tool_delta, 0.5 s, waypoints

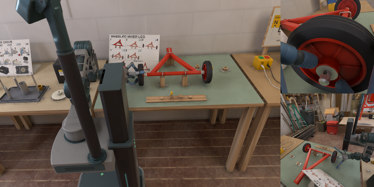R -52 777 1269, 94 21 26, 0 78 -63, 45, tips 0 -32 128, 124 0 138, 0 32 127, -123 0 139. Base. Camera 875, -4 60 80, 100 6 0

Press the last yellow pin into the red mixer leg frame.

R489500469500500500499t500501500i500500501m500500500r500500501 B500500500
